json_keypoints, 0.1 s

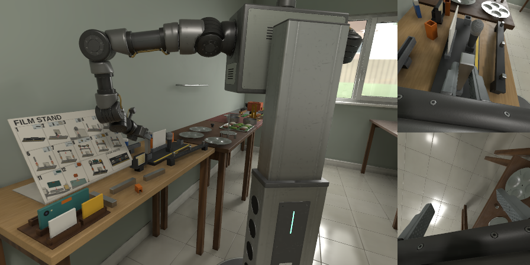R 544 -250 369, 0 0 -100, 0 100 0, 110. L 326 504 133, 72 -47 -50, -55 -83 -1, 19. Camera -754 396 417, 96 -14 -23, -13 -99 4
{"right": {"points": [543.6, -249.8, 489.3, 543.6, -314.8, 369.3, 543.5, -184.8, 369.3]}, "left": {"points": [239.3, 560.6, 192.6, 315.6, 487.4, 132.6, 337.1, 519.8, 133.0]}}

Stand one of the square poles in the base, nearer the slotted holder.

{"right": {"points": [543.7, -250.0, 489.2, 543.6, -315.0, 369.2, 543.6, -185.0, 369.2]}, "left": {"points": [239.4, 560.8, 186.4, 320.9, 495.4, 126.5, 332.0, 512.1, 126.7]}}
